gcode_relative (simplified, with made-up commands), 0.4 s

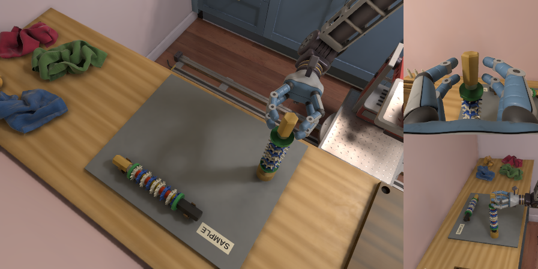R 719 -342 309, 99 14 1, 14 -99 1, 45, tips 19 -30 146, 18 30 146, -18 30 146, -18 -30 146. Base. Camera 1076 -303 853, -37 -30 -88, -57 82 -4

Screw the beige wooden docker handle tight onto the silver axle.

G91 G1 X-6.5 Y-1.4 Z12.0 A-0.4 B0.3 C0.0 S45.6
